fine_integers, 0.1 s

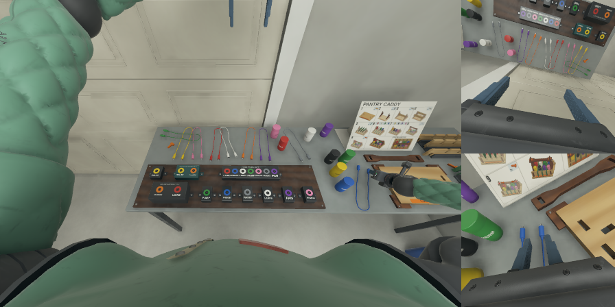R 543 -784 63, 67 -25 -70, -35 -94 0, 27. L 841 -70 634, 0 0 -100, 0 100 0, 110. Base. Head 0 54. Camera 136 -8 818, 58 1 -81, 0 -100 0
54338,-78405,6339,27359,-4970,11410,2711,84087,-7007,63432,-1,-31398,-36,11000,0,0,0,20,9437

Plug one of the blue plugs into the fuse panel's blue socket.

55510,-79099,5198,27167,-5448,11315,2711,84050,-7002,63460,-1,-31391,-41,11000,2,-2,0,6,9422
